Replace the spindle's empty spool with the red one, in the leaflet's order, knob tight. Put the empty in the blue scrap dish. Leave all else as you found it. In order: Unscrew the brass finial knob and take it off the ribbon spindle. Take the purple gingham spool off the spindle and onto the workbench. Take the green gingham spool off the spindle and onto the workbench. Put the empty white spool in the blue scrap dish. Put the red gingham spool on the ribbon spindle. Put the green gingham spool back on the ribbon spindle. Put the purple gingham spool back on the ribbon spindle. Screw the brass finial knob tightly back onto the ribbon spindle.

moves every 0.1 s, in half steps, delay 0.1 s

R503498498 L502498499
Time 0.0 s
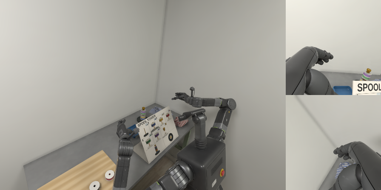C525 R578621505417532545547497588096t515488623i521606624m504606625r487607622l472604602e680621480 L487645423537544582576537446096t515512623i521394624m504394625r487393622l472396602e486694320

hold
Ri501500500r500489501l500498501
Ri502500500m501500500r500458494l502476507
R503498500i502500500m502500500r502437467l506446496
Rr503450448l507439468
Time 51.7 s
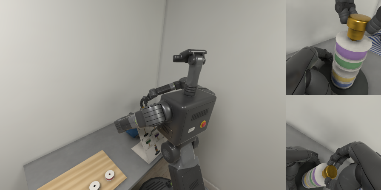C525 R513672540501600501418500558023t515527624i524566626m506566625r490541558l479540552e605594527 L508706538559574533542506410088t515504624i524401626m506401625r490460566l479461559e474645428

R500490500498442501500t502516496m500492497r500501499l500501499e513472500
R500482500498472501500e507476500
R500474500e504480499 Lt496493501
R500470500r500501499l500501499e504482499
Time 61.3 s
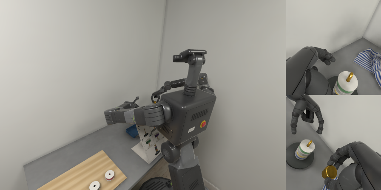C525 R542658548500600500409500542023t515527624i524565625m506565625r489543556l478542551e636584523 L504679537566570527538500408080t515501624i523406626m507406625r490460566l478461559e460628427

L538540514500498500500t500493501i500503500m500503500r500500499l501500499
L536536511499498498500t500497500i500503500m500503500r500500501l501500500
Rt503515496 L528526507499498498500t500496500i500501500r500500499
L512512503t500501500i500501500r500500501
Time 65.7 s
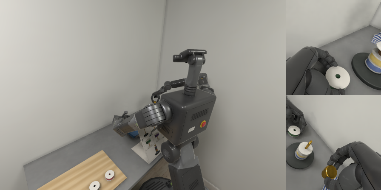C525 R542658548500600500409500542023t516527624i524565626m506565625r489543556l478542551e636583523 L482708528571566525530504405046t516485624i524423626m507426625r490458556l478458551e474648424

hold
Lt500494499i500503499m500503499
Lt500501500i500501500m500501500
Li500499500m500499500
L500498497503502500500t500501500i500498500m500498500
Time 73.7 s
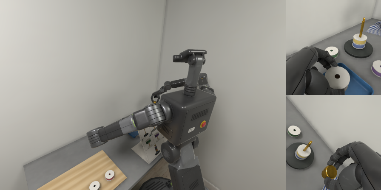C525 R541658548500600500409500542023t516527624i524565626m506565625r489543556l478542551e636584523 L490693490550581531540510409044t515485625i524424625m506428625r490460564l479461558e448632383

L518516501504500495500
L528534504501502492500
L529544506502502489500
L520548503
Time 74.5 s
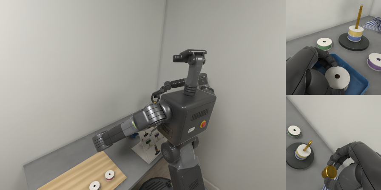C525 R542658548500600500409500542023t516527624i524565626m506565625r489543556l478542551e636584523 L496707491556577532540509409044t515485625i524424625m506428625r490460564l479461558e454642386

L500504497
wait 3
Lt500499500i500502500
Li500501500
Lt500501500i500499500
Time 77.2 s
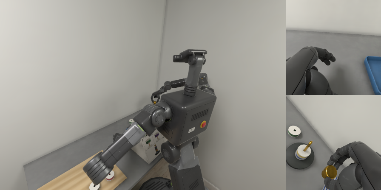C525 R541658548500600500409500542023t516527624i524565626m506565625r489543556l478542551e636584523 L469697447522577560593502464081t515501624i524405626m506405625r490460566l478461559e464632338

L484502429499458498500
L490502430499458498500e528496467
L495502434499458498500e528500471
L499500436500456500500e535508474
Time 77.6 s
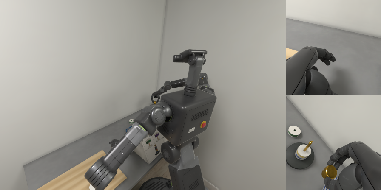C525 R542658548500600500409500542023t516527624i524565626m506565625r489543556l478542551e636584523 L466697433505577564600501491081t515501624i524405626m506405625r490460566l478461559e470631331

L503498438500456500500
L510498440501458502500
L512498443501458502500
L516496445503458500500
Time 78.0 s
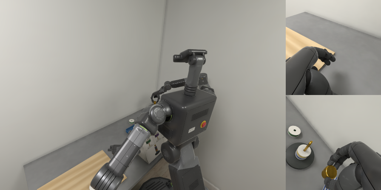C525 R542658548500600500409500542023t516527624i524565626m506565625r489543556l478542551e636583523 L467696420484576563597502523081t515501624i524405626m506405625r490460566l478461559e479634326

L516496448503458500500
L516494448501458502500e559528486
L514494449501458502500e557528490
L514496449501458502500e558526491
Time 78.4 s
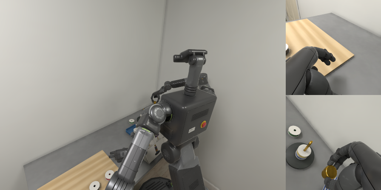C525 R542658548500600500409500542023t516527624i524565626m506565625r489543556l478542551e636584523 L469695411469575558589502546081t515501624i524405626m506405625r490460566l478461559e490639322

L513496450501458502500e567526492
L514494452501458502500e587526490
L514494452503458500500e612524489
L514494449503456500500e618520494
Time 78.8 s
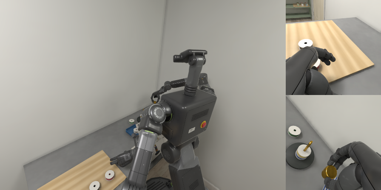C525 R542658548500600500409500542023t516527624i524565626m506565625r489543556l478542551e636584523 L472694400451574546570501571081t515501624i524405626m506405625r490460566l478461559e507644320

L514494449501458502500e614516502
L513494448501458502500e617512510
L513496448501458502500e619510516
L512494449501458502500e607508522
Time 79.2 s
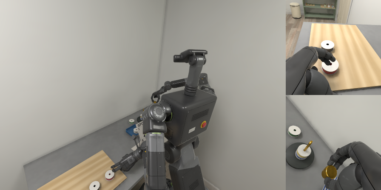C525 R542658548500600500409500542023t516527624i524565626m506565625r489543556l478542551e636584523 L474693389440573532547501588081t515501624i524405626m506405625r490460566l478461559e529646321

L512494449501458502500e586506525
L508496451501460502500
L504500455501464502500
L491512472501476502500
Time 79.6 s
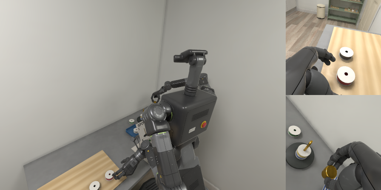C525 R542657548500600500409500542023t516527624i524565626m506565625r489543556l478542551e636584523 L476693379433572516524500597081t515501624i524405626m506405625r490460566l478461559e542647326

L482520489500488500500
L483516500
L491506502
hold
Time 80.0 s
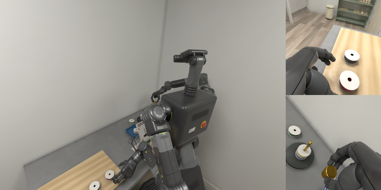C525 R542658548500600500409500542023t516527624i524565626m506565625r489543556l478542551e636584523 L473696378433572514521500598081t515501624i524405626m506405625r490460566l478461559e542649328

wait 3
L497500502
hold
L497502502
hold
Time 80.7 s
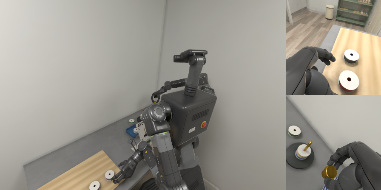C525 R542658548500600500409500542023t516527624i524565626m506565625r489543556l478542551e636584523 L473696378433572514521500598081t515501624i524405626m506405625r490460566l478461559e542649328

L497500500
hold
L496500501
L485510504
L471520504t500498500i499502500m500503500
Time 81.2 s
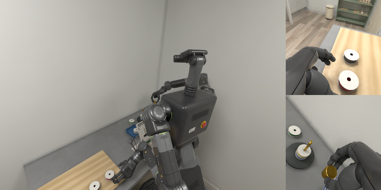C525 R542658548500600500409500542023t516527624i524565626m506565625r489543556l478542551e636584523 L472697379432572514521500598081t515501624i524405626m506405625r490460566l478461559e542650328

L458532507t500495500i499504500m500505500e470522513
L450540507502498499500t500496500i500504500e465526516
L455540506t500496500i500502500m500502500
L466532505503498500500t500499500i500501500m500502500
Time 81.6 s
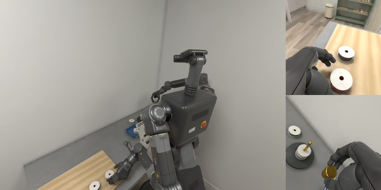C525 R542658548500600500409500542023t516527624i524565626m506565625r489543556l478542551e636584523 L464704380433572514520500598072t515497624i524409626m506410625r490460566l478461559e536654331

L482516503t500494500i500506500m500507500
L494506502t500489500i500511500m500512500
L498500501499500498500t500489500i500511500m500512500
Lt500490500i500511500m500512500
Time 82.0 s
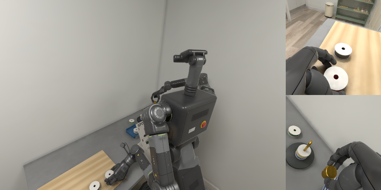C525 R542658548500600500409500542023t516527624i524565626m506565625r489543556l478542551e636584523 L462706380432572514520499598053t515487625i524419626m506420625r490460566l478461559e535655332

Lt500492500i500505500m500505500
L500500500500502500500t500501500i500500499m500500499
Lt500496499i500501499m500501499r500500499
L500498500498502501500t501492499i499504500m500504499r500500497l501500497
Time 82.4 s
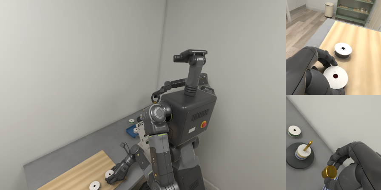C525 R542658548500600500409500542023t516527624i524565626m506565625r489543556l478542551e636584523 L462706380433572515521499598048t515485624i524422625m506423625r490460565l478461559e535655332

L498488501t501490499i499505500
L498476501t501489499i499507500m500507499r500500497
L497458500i500507499r500500497l501500498e496492491
L497444500t500489499i500507499l500500498e494492489
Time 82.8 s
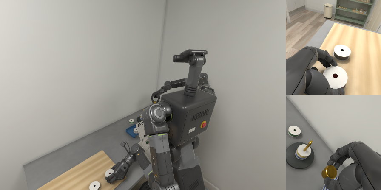C525 R542657548500600500409500542023t516527624i524565626m506565625r489543556l478542551e636584523 L462700380432572514521500598045t515484624i524423625m506425625r490460561l479461556e535655331

L497436500r500500497l500500498e494492489
L498438501r500500497l500500498e497494492
L500450500e496496495
L500466500t501488498r500499498l500499498
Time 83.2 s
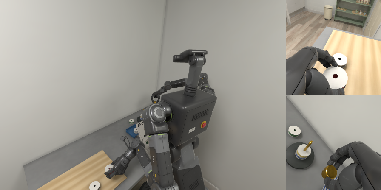C525 R542657548500600500409500542023t516527624i524565626m506565625r489543556l478542551e636584523 L462690380432572514521500598045t515484624i524423625m506425625r490460559l479461553e534653330

L497484500
hold
Lr499499499l500499499
hold
hold
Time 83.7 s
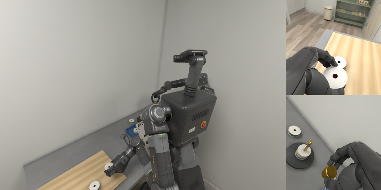C525 R542658548500600500409500542023t516527624i524565626m506565625r489543556l478542551e636584523 L462688380432572514521500598045t515484624i524423625m506425625r490459557l478459551e534653329

L500500510500506500500r500499499l500499499
L503502520500512500500
L504504535500522500500e503496498
L504504545500530500500e510494497
L504506552499538498500e500490490
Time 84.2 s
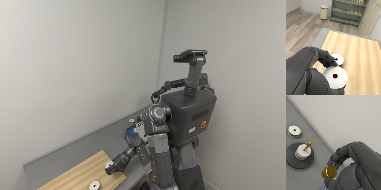C525 R542657548500600500409500542023t516527624i524565626m506565625r489543556l478542551e636583523 L462689385434572521530500595045t515484624i524423625m506425625r490458556l478458551e534653329

L504506555500542500500e482488483
L502506556500544500500e466486478
L502506556502544499500e459486478
L502506556502542499500e454484479
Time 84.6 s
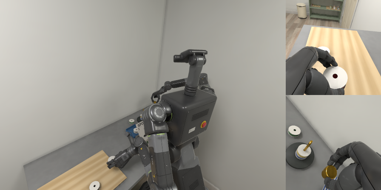C525 R542658548500600500409500542023t516527624i524565626m506565625r489543556l478542551e636584523 L463690396442572538555501583045t515484624i524423625m506425625r490458556l478458551e529651326

L502506553500542500500e451484482
L501506552500544500500
L501506552500544500500
L501506552500542500500
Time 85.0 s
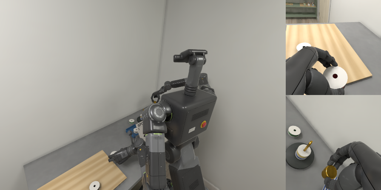C525 R542658548500600500409500542023t516527624i524565626m506565625r489543556l478542551e636583523 L464692407455572553577500564045t515484624i524423625m506425625r490458556l478458551e520648322

L501504552500542500500
L500506553500542500500e431484494
L500504553502542499500
L500506553502544499500
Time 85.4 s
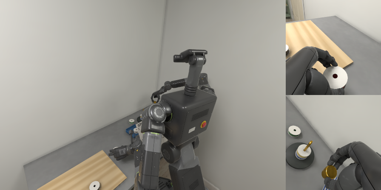C525 R542657548500600500409500542023t516527624i524565626m506565625r489543556l478542551e636583523 L465693418472572563591501541045t515484624i524423625m506425625r490458556l478458551e508645321

L500506553499544498500t502489499r500499500
L501506552500542500500
L501504554500542500500e424484515
Rt500515496i499492498m499494498 L502504556500542500500e420482520
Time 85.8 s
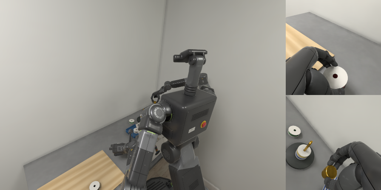C525 R542658548500600500409500542023t516527624i524565626m506565625r489543556l478542551e636584523 L466695430494572569600500509045t516484624i524423625m506425625r490457556l478458551e495642323

L500504557500542500500
L500504557500542500500
L503504560500544500500
L506502565500544500500
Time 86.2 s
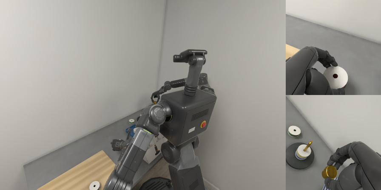C525 R542658548500600500409500542023t514527624i525565626m505565625r489543556l478542551e636584523 L467696440510572568599500485045t516484624i524423625m506425625r490457556l478458551e480640329

L510498573500544500500
L516492581500542500500
L522484589500542500500
L530478600501542502500
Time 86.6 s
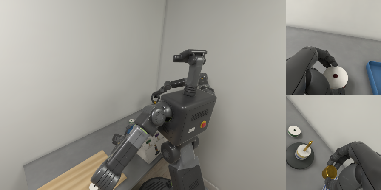C525 R542658548500600500409500542023t514527624i525565626m505565625r489543556l478542551e636584523 L470695454529572563590501457045t516484624i524423625m506425625r490457556l478458551e468639340

Rt503515496 L536472605500540503500
L544466609501536504500
L548460607502534503500t500488499e458508607
L549458606502530503500
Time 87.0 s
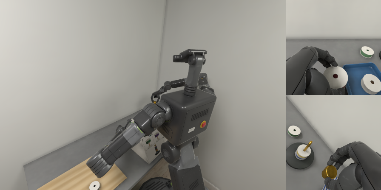C525 R541658548500600500409500542023t515527624i525565626m505565625r489543556l478542551e636584523 L479689477544573553575503434045t516484624i524423625m506425625r490457556l478458551e458642359

L551454604501528502500
L555452604501526502500
L554454602501526504500
L552454599501526504500
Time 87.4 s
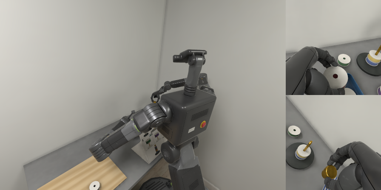C525 R541658548500600500409500542023t515527624i525565626m505565625r489543556l478542551e636584523 L487682494551573546563504423045t516484625i524423625m506425625r490457556l478458551e454643381

L552454599502526503500
L553452600502524503500e500474617
L553454600502524503500
L552456599502522503500
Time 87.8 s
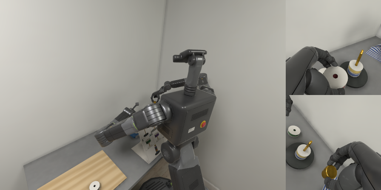C525 R542658548500600500409500542023t515527624i525565626m505565625r489543556l478542551e636583523 L499673516557574536547506412045t516484625i524423625m506425625r490457556l478458551e454638403

L553462600502520503500
L550478597502514503500
R500496497 L545494586501506502500
L535506564
